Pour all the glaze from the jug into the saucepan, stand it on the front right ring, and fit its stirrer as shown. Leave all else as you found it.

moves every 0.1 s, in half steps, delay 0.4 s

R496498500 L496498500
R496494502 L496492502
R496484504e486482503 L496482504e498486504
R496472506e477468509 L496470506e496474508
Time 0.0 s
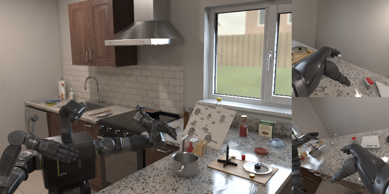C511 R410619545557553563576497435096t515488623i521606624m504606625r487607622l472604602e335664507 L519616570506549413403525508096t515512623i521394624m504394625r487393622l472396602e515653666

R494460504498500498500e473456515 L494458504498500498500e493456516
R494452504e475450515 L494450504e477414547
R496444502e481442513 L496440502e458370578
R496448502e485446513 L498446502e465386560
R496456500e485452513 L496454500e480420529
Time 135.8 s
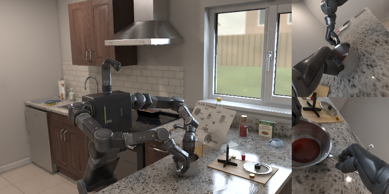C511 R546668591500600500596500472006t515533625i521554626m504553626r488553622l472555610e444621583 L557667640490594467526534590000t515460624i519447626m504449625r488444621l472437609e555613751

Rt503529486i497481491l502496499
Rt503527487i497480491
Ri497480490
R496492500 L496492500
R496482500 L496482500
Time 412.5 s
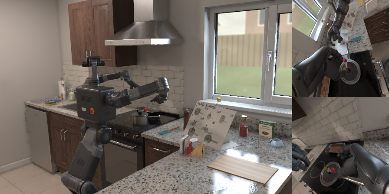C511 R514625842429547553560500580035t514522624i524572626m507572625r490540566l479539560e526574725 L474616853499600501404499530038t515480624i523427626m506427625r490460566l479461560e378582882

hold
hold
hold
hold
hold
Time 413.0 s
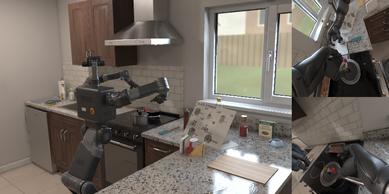C511 R514625842429547553560500580035t514522624i524572626m507572625r490540566l479539560e526574725 L474616853499600501404499530038t515480624i523427626m506427625r490460566l479461560e378582882

hold
hold
hold
hold
hold
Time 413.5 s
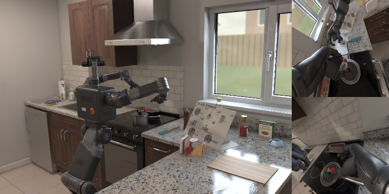C511 R514625842429547553560500580035t514522624i524572626m507572625r490540566l479539560e526574725 L474616853499600501404499530038t515480624i523427626m506427625r490460566l479461560e378582882

hold
hold
hold
hold
hold
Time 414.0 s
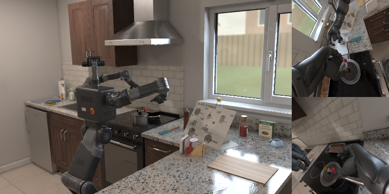C511 R514625842429547553560500580035t514522624i524572626m507572625r490540566l479539560e526574725 L474616853499600501404499530038t515480624i523427626m506427625r490460566l479461560e378582882

hold
hold
hold
hold
hold
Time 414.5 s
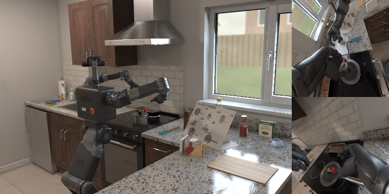C511 R514625842429547553560500580035t514522624i524572626m507572625r490540566l479539560e526574725 L474616853499600501404499530038t515480624i523427626m506427625r490460566l479461560e378582882

done
